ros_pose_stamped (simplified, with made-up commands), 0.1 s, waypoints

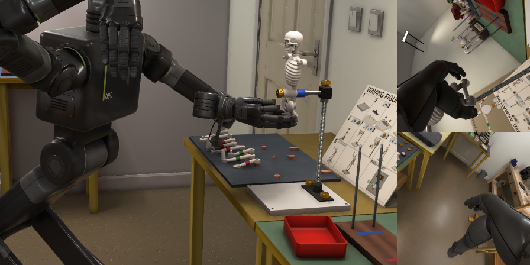R 407 -458 428, 0 0 -100, 50 -86 0, 96, tips 15 -12 123, 21 106 124, 4 106 125, -13 107 122, -28 104 102. L 542 125 230, 79 61 2, -61 79 1, 75, tips 15 -2 124, 23 -92 125, 6 -92 125, -10 -40 64, -21 -39 58. Base. Camera 1025 -1501 617, -40 88 -25, 91 42 3
right_pose: {position: {x: 0.4068, y: -0.4580, z: 0.4276}, orientation: {x: -0.966, y: -0.260, z: 0.000, w: 0.002}}
right_gripper: {position: 0.0960}
right_thumb: {thumb_x: 0.0150, thumb_y: -0.0120, thumb_z: 0.1231}
right_index: {index_x: 0.0211, index_y: 0.1057, index_z: 0.1242}
right_middle: {middle_x: 0.0040, middle_y: 0.1063, middle_z: 0.1253}
right_ring: {ring_x: -0.0125, ring_y: 0.1067, ring_z: 0.1216}
right_little: {little_x: -0.0281, little_y: 0.1044, little_z: 0.1022}
left_pose: {position: {x: 0.5422, y: 0.1249, z: 0.2304}, orientation: {x: -0.223, y: 0.663, z: 0.233, w: 0.676}}
left_gripper: {position: 0.0750}
left_thumb: {thumb_x: 0.0154, thumb_y: -0.0018, thumb_z: 0.1245}
left_index: {index_x: 0.0235, index_y: -0.0917, index_z: 0.1253}
left_middle: {middle_x: 0.0059, middle_y: -0.0918, middle_z: 0.1253}
left_ring: {ring_x: -0.0097, ring_y: -0.0398, ring_z: 0.0643}
left_little: {little_x: -0.0214, little_y: -0.0390, little_z: 0.0577}
base: {forward: 0.0000, left: 0.0000, turn_left: 0.000}

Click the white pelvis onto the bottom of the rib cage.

right_pose: {position: {x: 0.4069, y: -0.4586, z: 0.4274}, orientation: {x: -0.965, y: -0.263, z: 0.001, w: -0.001}}
left_pose: {position: {x: 0.5363, y: 0.1184, z: 0.2354}, orientation: {x: -0.226, y: 0.666, z: 0.231, w: 0.673}}
left_gripper: {position: 0.0614}
left_thumb: {thumb_x: 0.0154, thumb_y: -0.0102, thumb_z: 0.1245}
left_index: {index_x: 0.0235, index_y: -0.0827, index_z: 0.1253}
left_middle: {middle_x: 0.0059, middle_y: -0.0834, middle_z: 0.1253}
left_ring: {ring_x: -0.0097, ring_y: -0.0400, ring_z: 0.0662}
left_little: {little_x: -0.0212, little_y: -0.0391, little_z: 0.0598}
